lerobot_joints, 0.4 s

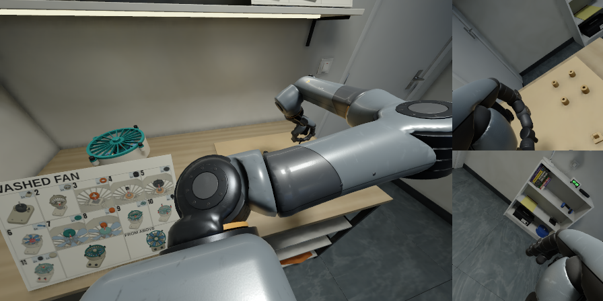R joints -66 102 85 143 85 -67 57, 435 -268 267, -1 0 -100, 100 1 -1, 96, tips 17 -13 122, 29 106 123, 6 107 125, -18 107 121. L joints 108 11 115 95 -65 -75 -82, 512 520 164, 5 0 -100, -99 -13 -5, 4, tips 17 -31 107, 25 -57 109, 6 -45 63, -14 -42 56. Torso joints 582. Base. Head 76 40. Camera 71 83 548, 19 75 -64, 97 -24 0
{"right_j1.pos": -66.0, "right_j2.pos": 101.7, "right_j3.pos": 84.8, "right_j4.pos": 143.3, "right_j5.pos": 84.9, "right_j6.pos": -67.4, "right_j7.pos": 56.7, "right_grip.pos": 100, "right_thumb_x.pos": 16.9, "right_thumb_y.pos": -12.7, "right_thumb_z.pos": 121.9, "right_index_x.pos": 29.1, "right_index_y.pos": 106.0, "right_index_z.pos": 123.5, "right_middle_x.pos": 5.6, "right_middle_y.pos": 107.0, "right_middle_z.pos": 124.6, "right_ring_x.pos": -18.0, "right_ring_y.pos": 106.8, "right_ring_z.pos": 121.1, "left_j1.pos": 107.9, "left_j2.pos": 11.4, "left_j3.pos": 115.3, "left_j4.pos": 95.1, "left_j5.pos": -65.0, "left_j6.pos": -75.4, "left_j7.pos": -82.0, "left_grip.pos": 4, "left_thumb_x.pos": 16.8, "left_thumb_y.pos": -30.9, "left_thumb_z.pos": 107.2, "left_index_x.pos": 24.8, "left_index_y.pos": -56.8, "left_index_z.pos": 109.2, "left_middle_x.pos": 5.6, "left_middle_y.pos": -45.2, "left_middle_z.pos": 63.1, "left_ring_x.pos": -13.5, "left_ring_y.pos": -42.4, "left_ring_z.pos": 56.3, "t1.pos": 582.2, "forward.pos": 0.0, "left.pos": 0.0, "turn_left.pos": 0.0, "pan.pos": 76.0, "tilt.pos": 39.6}

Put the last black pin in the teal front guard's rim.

{"right_j1.pos": -66.1, "right_j2.pos": 101.7, "right_j3.pos": 84.8, "right_j4.pos": 143.4, "right_j5.pos": 84.8, "right_j6.pos": -67.3, "right_j7.pos": 56.7, "right_grip.pos": 100, "right_thumb_x.pos": 16.8, "right_thumb_y.pos": -12.7, "right_thumb_z.pos": 121.9, "right_index_x.pos": 29.1, "right_index_y.pos": 105.9, "right_index_z.pos": 123.5, "right_middle_x.pos": 5.6, "right_middle_y.pos": 107.0, "right_middle_z.pos": 124.6, "right_ring_x.pos": -18.0, "right_ring_y.pos": 106.8, "right_ring_z.pos": 121.1, "left_j1.pos": 110.8, "left_j2.pos": 13.8, "left_j3.pos": 109.0, "left_j4.pos": 110.9, "left_j5.pos": -68.2, "left_j6.pos": -76.2, "left_j7.pos": -81.6, "left_grip.pos": 0, "left_thumb_x.pos": 18.3, "left_thumb_y.pos": -35.9, "left_thumb_z.pos": 106.0, "left_index_x.pos": 24.9, "left_index_y.pos": -51.0, "left_index_z.pos": 106.3, "left_middle_x.pos": 5.6, "left_middle_y.pos": -45.3, "left_middle_z.pos": 63.1, "left_ring_x.pos": -13.4, "left_ring_y.pos": -42.5, "left_ring_z.pos": 56.2, "t1.pos": 582.1, "forward.pos": 0.0, "left.pos": 0.0, "turn_left.pos": 0.0, "pan.pos": 76.0, "tilt.pos": 39.6}
